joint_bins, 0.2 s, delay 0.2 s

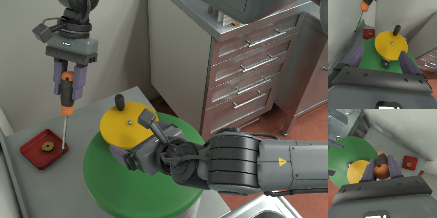R joints 85 29 -81 121 -83 -26 -35, 460 -37 411, 42 23 -87, 54 -84 4, 33. L joints 33 63 -47 117 -51 19 -135, 399 126 353, 2 -86 -52, -100 -3 1, 94. Torso joints 472. Base. Camera 619 501 920, -42 -53 -74, -78 62 0

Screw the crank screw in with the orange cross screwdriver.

154 107 115 120 126 162 167 4 128 128 128 128 128 128 128 255 128 128 128 128
